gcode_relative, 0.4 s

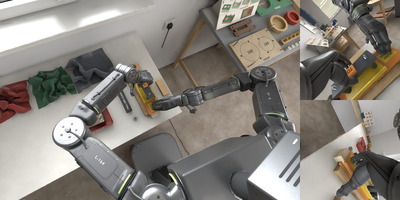R 371 -23 53, 39 8 -92, -12 99 3, 81, tips 12 -10 103, 18 91 103, 3 89 105, -11 90 102, -24 88 86. L 490 41 109, -1 -2 -100, -1 100 -2, 30, tips 12 -16 104, 17 -60 105, 3 -58 105, -10 -57 102, -23 -55 92. Base. Camera 244 231 866, 20 -23 -95, -36 -92 15

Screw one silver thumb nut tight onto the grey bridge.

T1 M100 (middle) 0.0 -0.1 1.1
T2 G91 G1 X0.0 Y-0.1 Z0.4 A0.0 B0.0 C0.0 S38.1
T2 M100 (thumb) 0.1 9.5 0.8
T2 M100 (index) 0.1 -6.8 0.6
T2 M100 (middle) -0.1 -7.0 0.6
T2 M100 (ring) -0.1 -6.2 0.1
T2 M100 (little) 0.1 -6.5 0.0
